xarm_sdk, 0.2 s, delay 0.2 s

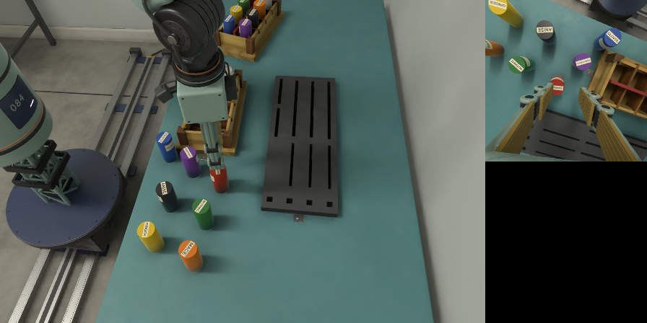R 798 -197 109, 0 2 -100, -23 97 2, 58. Camera 968 -684 775, -13 56 -82, 99 14 -5
arm.set_servo_cartesian([798.5, -197.2, 109.3, 178.7, 0.2, -166.8])
arm.set_gripper_position(282)

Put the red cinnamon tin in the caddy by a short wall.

arm.set_servo_cartesian([802.3, -221.5, 105.1, 179.7, -0.1, -165.5])
arm.set_gripper_position(283)
